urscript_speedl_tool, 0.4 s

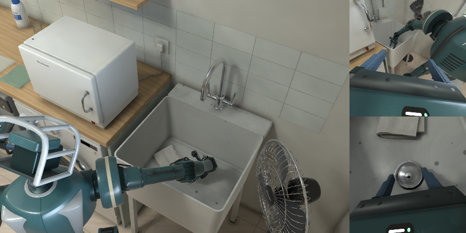R 114 1579 1060, -38 87 31, 64 1 77, 73. L -550 1067 882, 95 32 -5, -6 5 -100, 110. Camera 1613, 1 73 68, 100 -2 0

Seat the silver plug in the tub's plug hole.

speedl(in_tool([0.087, -0.015, -0.138, -0.05, 0.01, 0.09]), a=5) # right
rq_move(70) # right
speedl(in_tool([0.000, 0.000, 0.000, 0.00, 0.00, 0.00]), a=5) # left
rq_move(0) # left
